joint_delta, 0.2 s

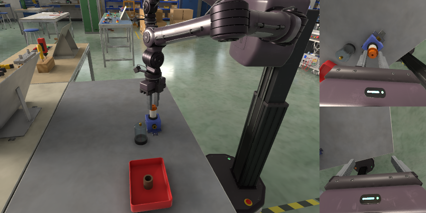R joints -56 143 55 83 -81 28 130, 553 -268 1125, 0 0 -100, 0 -100 0, 110. L joints 100 34 -113 88 -72 8 100, 531 189 975, 0 0 -100, -68 -73 0, 31. Torso joints 805. Camera 523 923 1400, -3 -86 -51, -100 2 2

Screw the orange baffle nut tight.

R499500500500501499500500 L500499497498502501794500
